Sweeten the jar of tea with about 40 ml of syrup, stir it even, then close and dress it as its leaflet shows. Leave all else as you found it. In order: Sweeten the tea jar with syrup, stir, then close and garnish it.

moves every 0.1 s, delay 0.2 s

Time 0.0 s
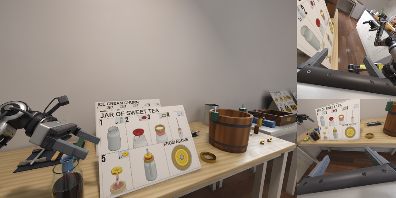C508 R579555304444539573579497562110e609590219 L461546334590544503514478403110e393564277 E493508

hold
E510505
E535519
E569538
E601555
E621567
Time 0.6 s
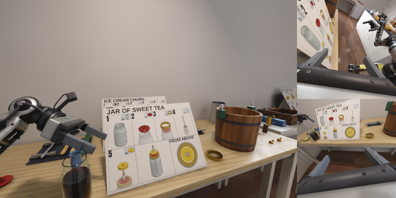C510 R584554297450539577583497556110e608589210 L469545336589544496507478403110e397563284 E497511

E625569
E612561
E582544
hold
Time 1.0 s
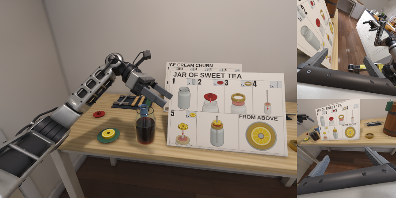C526 R606548250492539592599497510110e587584162 L523539338577544455460478411110e435557326 E525526

hold
hold
hold
hold
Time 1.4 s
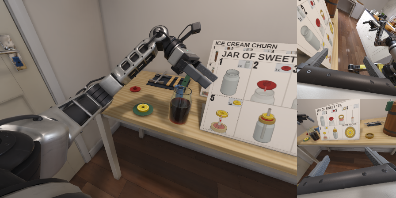C533 R608546227512539591599497489110e570581145 L545537331566544439442478422110e457555338 E538533

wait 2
L495503513501497501475
L490505528503493501500
L485508541505490502500
L483510547506488502500
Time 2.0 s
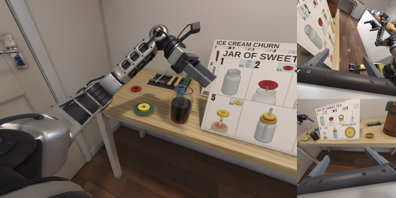C533 R608546227512539591599497488110e570581145 L544538335567546441444479420089e457555338 E538533

L482512551506486502500
L481513552506486503500
L481517552507486503500
L482520550508485503500
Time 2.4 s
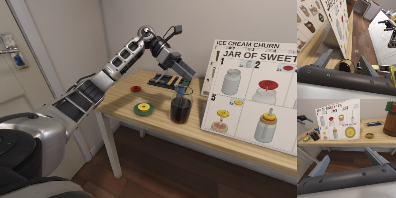C533 R608546227512539591599497488110e570581145 L537542355575552458460484410085e450552339 E538533

L483526547508484503500
L484531543507485503500
L489535535507487503500
L494534526506489503500
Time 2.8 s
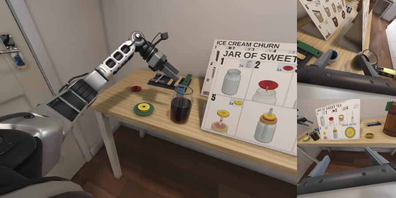C533 R608546227512539591599497488110e570581145 L530552376579558481481493402085e444552338 E538533

L500527514504493502500
L502519506
L503510502500499500500
L502504501500499500500
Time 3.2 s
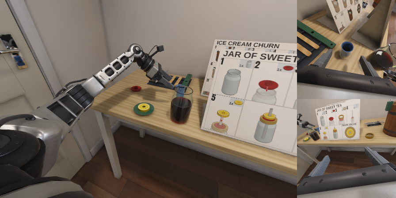C533 R608546227512539591599497488110e570581145 L528565385579562496495500400085e440555336 E538533

hold
hold
hold
L504505499
L510511499
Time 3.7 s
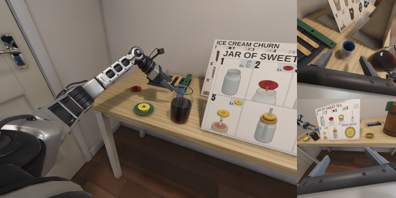C533 R608546227512539591599497488110e570581145 L529566385579562496495500400085e440556336 E538533

L515516498
L518518498
L519520498
L519520498
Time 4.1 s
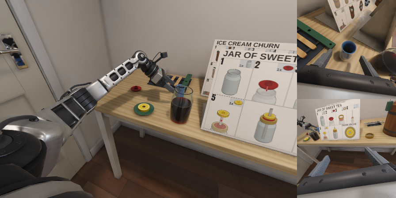C533 R608546227512539591599497488110e570581145 L533571385579562496495500400085e443558336 E538533

L517518498
L514515499
L510511499
L507507500
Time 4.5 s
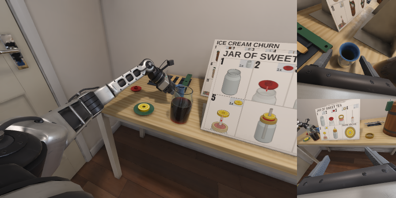C533 R608546227512539591599497488110e570581145 L541579384579562496495500400085e448561336 E538533

hold
L501501500
L500500500
L500500500500500500460
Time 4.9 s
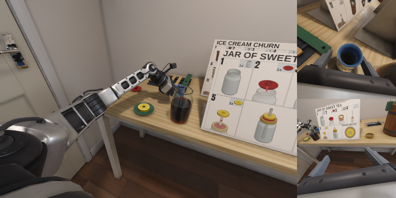C533 R608546227512539591599497488110e570581145 L543582384579562496495500400085e450562336 E538533

L500500500500500500460
L500500500500500500480
hold
hold
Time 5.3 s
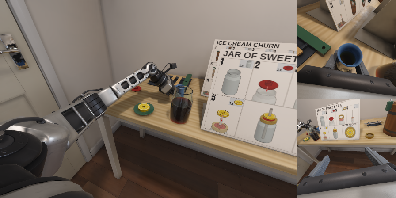C533 R608546227512539591599497488110e570581145 L543582384579562496495500400049e450562336 E538533

L500500500500500500494
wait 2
L500492499
L499483498501501500500
L498473495503503499500
L497468491505505499500
L497464486508507500500
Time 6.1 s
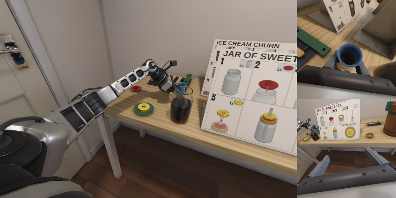C533 R608546227512539591599497488110e570581145 L543578383578562496494501400049e450561336 E538533

L496462482510508500500
L495463480510509499500
L496466480510509499500
L498472481511510499500
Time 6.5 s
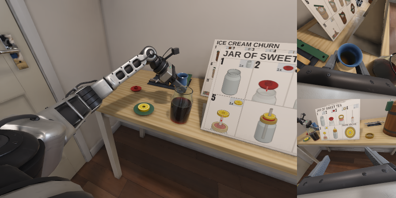C533 R608546227512539591599497488110e570581145 L541563377578562496484513402049e447557337 E538533

L499479485512510499500
L501486490512510499500
L503492494512510499500
L503496496511509499500
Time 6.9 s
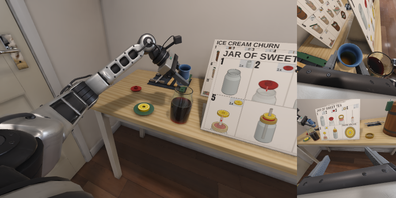C533 R608546227512539591599497488110e570581145 L540552370579562495471530409049e444553338 E538533

L502497498509507500500
L501498499505504500500
hold
hold
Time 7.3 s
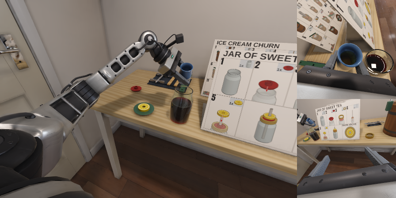C533 R608546227512539591599497488110e570581145 L542550368578562495461543418049e445552338 E538533

hold
L500498497506505500500
L501498494513510499500
L502497491519514499500
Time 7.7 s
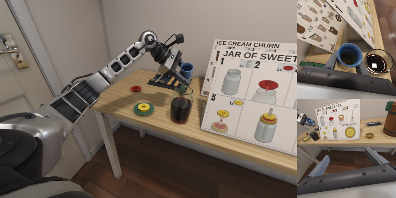C533 R608546227512539591599497488110e570581145 L542550368578562495460544419049e445552338 E538533

L502497490522517499500
L503497490523519499500
L503498491522518499500
L503498493521517498500
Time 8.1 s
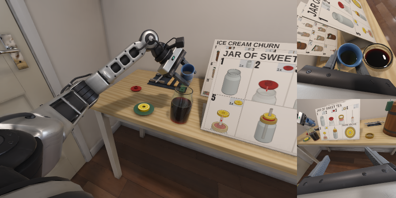C533 R608546227512539591599497488110e570581145 L542549364578562495446564445049e445552338 E538533

L503497495519515498500
L503497496516512499500
L502498496513511499500
L502498497512510499500
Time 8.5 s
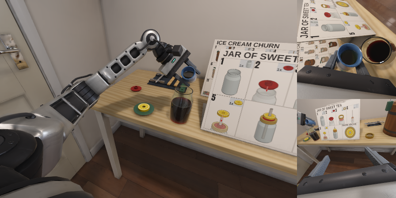C533 R608546227512539591599497488110e570581145 L544549362579562495439576477049e445553338 E538533

L502498497512510499500
L502498496513510499500
L501498496513510500500
L501498497513510500500
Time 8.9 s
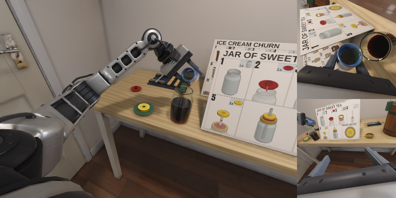C533 R608546227512539591599497488110e570581145 L545548360579562494439579504049e446553338 E538533

L502497496512510499500
L502498496512509499500
L501498496512509499500
L501498497510508499500
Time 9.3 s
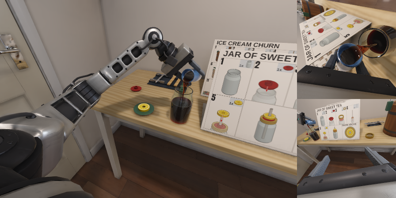C533 R608546227512539591599497488110e570581145 L545547359578562494442576528049e446552338 E538533

L501498498507506499500
L501498499504504500500
hold
hold
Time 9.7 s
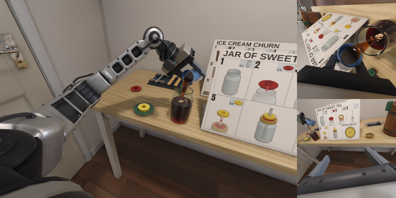C533 R608546227512539591599497488110e570581145 L546547358579562495446572544049e446552338 E538533

hold
hold
hold
hold
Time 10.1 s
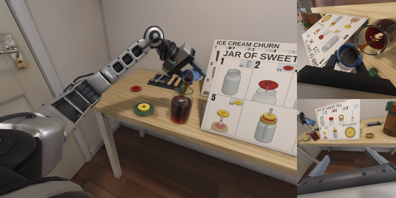C533 R608546227512539591599497488110e570581145 L546546358578562494446572545049e447552338 E538533

hold
hold
hold
hold
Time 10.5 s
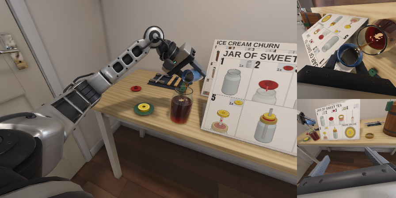C533 R608546227512539591599497488110e570581145 L546546358578562494446572544049e447552338 E538533

hold
hold
hold
hold
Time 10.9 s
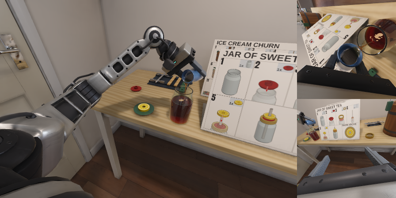C533 R608546227512539591599497488110e570581145 L546546358578562494446572544049e447552338 E538533

hold
hold
hold
hold
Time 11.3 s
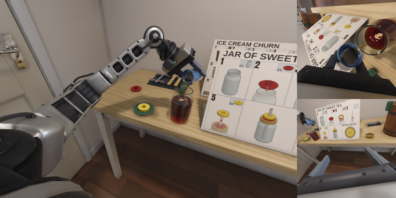C533 R608546227512539591599497488110e570581145 L546546358578562494446572544049e447552338 E538533

L499501501495495500500
L498502503488490501500
L497503506482485501500
L497503507478483501500
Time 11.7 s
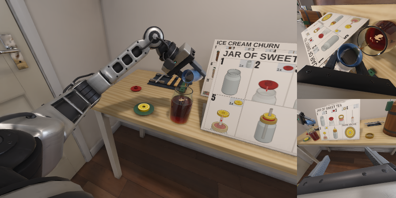C533 R608546227512539591599497488110e570581145 L546547358578562495444574538049e447552338 E538533

L496503507476481501500
L496502506476481501500
L496502506476481501500
L496502506476481502500
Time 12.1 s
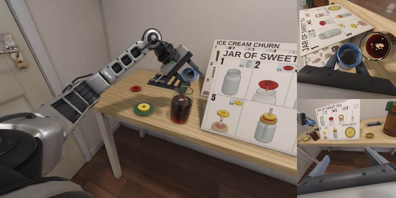C533 R608546227512539591599497488110e570581145 L544548361578562495438578497049e446553338 E538533

L496502508476481502500
L497503510476481501500
L498506515477481501500
L499509520478481501500
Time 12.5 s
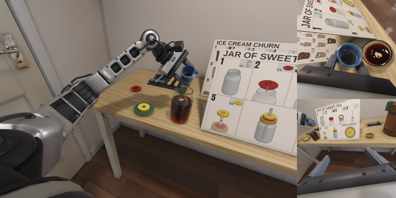C533 R608546227512539591599497488110e570581145 L543549364578562495443568454049e445552338 E538533

L500514522479482501500
L500519522479483501500
L501524520479483501500
L501527517480483501500
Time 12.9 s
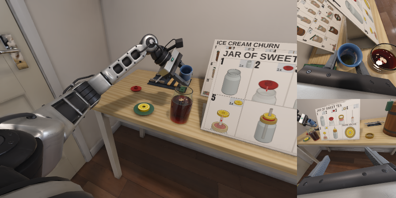C533 R608546227512539591599497488110e570581145 L543554372579562496459546421049e446553338 E538533

L501529516480483501500
L501529515480484501500
L501530513483486501500
L501528511487489501500
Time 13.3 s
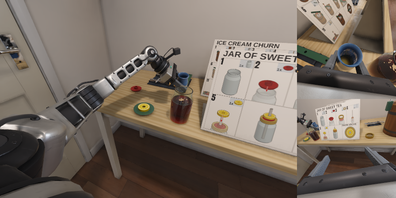C533 R608546227512539591599497488110e570581145 L543566380579562496481518404049e448556337 E538533

L500526507492493500500
L500522504496496500500
L499516502
L500510500
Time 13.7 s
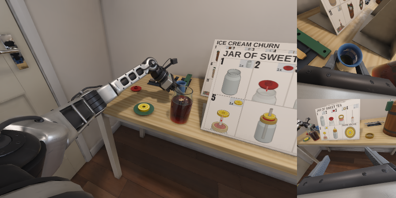C533 R608546227512539591599497488110e570581145 L543578384579561496494501400049e450560336 E538533

L500505499500500500500
hold
hold
hold
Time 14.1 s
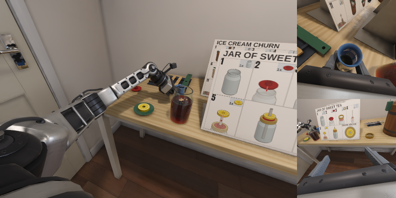C533 R608546227512539591599497488110e570581145 L543582384579562497496500400049e450562336 E538533

hold
hold
hold
hold
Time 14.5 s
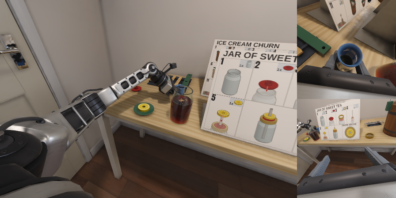C533 R608546227512539591599497488110e570581145 L543582384579562497496500400049e450562336 E538533

L500500500500500500536
hold
hold
hold
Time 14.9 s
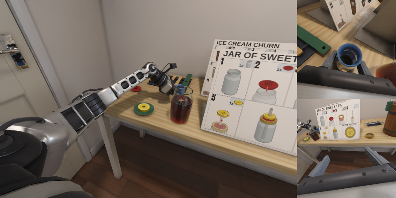C533 R608546227512539591599497488110e570581145 L543582384579562497496500400073e450562336 E538533

hold
L496497500
L490491501
L484485501
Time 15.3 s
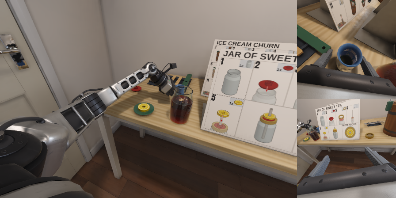C533 R608546227512539591599497488110e570581145 L543582384579562497495500400085e450562336 E538533

L480480501
L479476500499499500500
L480474499499496500500
L483473497500491500500e479494497
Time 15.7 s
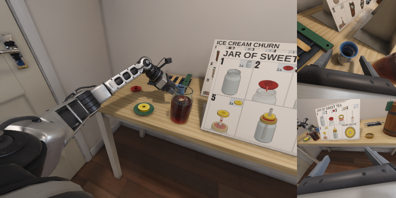C533 R608546227512539591599497488110e570581145 L536575384579562497496500400085e445560336 E538533

L485474495500486500500
L488477494500483500500
L491481493500482500500
L495487494500487500500
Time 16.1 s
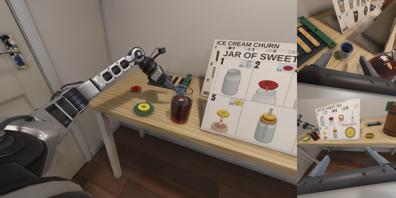C533 R608546227512539591599497488110e570581145 L529564383578562509511500401085e436557335 E538533

L499495497500494500500
L500499500
hold
hold
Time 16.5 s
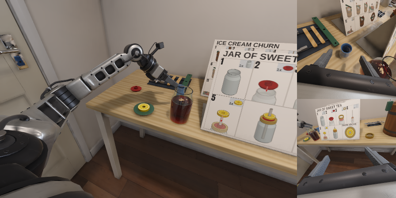C533 R608546227512539591599497488110e570581145 L527559381576562521527500404085e430554333 E538533

hold
hold
hold
R500499500
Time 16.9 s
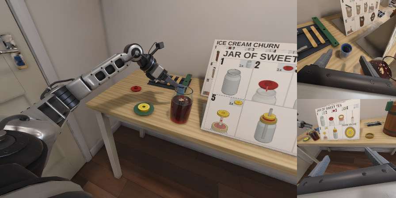C533 R608546227512539591599497488110e570581145 L527559381576562521527500404085e430554333 E538533

R500496500e500497500 L500497500e501497500
R500492500e500492500 L500491500e501491500
R500486500e499486500 L500486500e501485500
R500482500e499481500 L500482500e500480500
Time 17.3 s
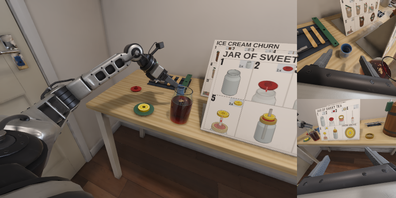C533 R608546227512539591599497488110e570582145 L527559381576562521527500404085e430555333 E538533

R500477500e501477500 L500477500e501477501
R500473500e504475499 L500473500e502476501
R500473500e504475500 L500473500e502477501
R500475500e502477500 L500475500e501477501
